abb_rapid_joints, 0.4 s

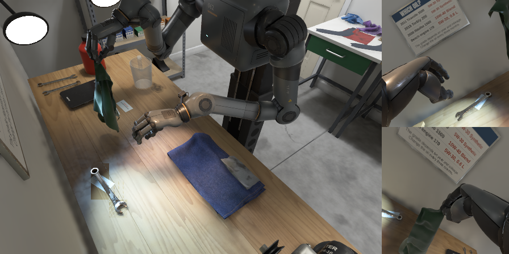R joints 25 21 -25 133 1 -97 36, 543 -117 403, 33 2 -94, 94 5 33, 0, tips 17 51 119, 24 56 124, 6 57 126, -13 50 121. L joints -17 14 -27 127 -28 -35 41, 520 139 248, 61 -16 -78, -79 -1 -62, 30, tips 17 -24 124, 26 -70 125, 6 -70 124, -15 -70 121. Torso joints 775. Base. Camera 679 661 829, -39 -58 -71, -85 53 3
T_ROB_R: MoveAbsJ [25.5,20.8,-25.1,133.4,0.8,-97.2,35.8], vmax, fine, tool0;
T_ROB_R: g_MoveTo 0.0;
T_ROB_R: Set_thumb [16.7,50.9,119.0];
T_ROB_R: Set_index [24.3,55.7,124.4];
T_ROB_R: Set_middle [5.6,57.5,125.6];
T_ROB_R: Set_ring [-12.9,50.3,121.4];
T_ROB_L: MoveAbsJ [-17.5,14.2,-26.7,126.9,-27.8,-35.1,40.8], vmax, fine, tool0;
T_ROB_L: g_MoveTo 29.7;
T_ROB_L: Set_thumb [16.7,-23.6,123.8];
T_ROB_L: Set_index [25.6,-70.0,124.8];
T_ROB_L: Set_middle [5.6,-69.6,124.4];
T_ROB_L: Set_ring [-14.7,-70.4,121.0];
Set_torso [774.7];
Set_base [0.0,0.0,0.0];

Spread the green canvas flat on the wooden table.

T_ROB_R: Set_thumb [22.0,72.9,105.6];
T_ROB_R: Set_index [22.3,36.4,115.4];
T_ROB_R: Set_middle [5.6,45.7,119.1];
T_ROB_R: Set_ring [-12.9,50.2,121.4];
T_ROB_L: g_MoveTo 30.1;
T_ROB_L: Set_thumb [16.8,-23.3,123.9];
T_ROB_L: Set_index [25.2,-70.2,124.8];
T_ROB_L: Set_middle [5.6,-69.8,124.5];
T_ROB_L: Set_ring [-15.0,-70.5,121.0];
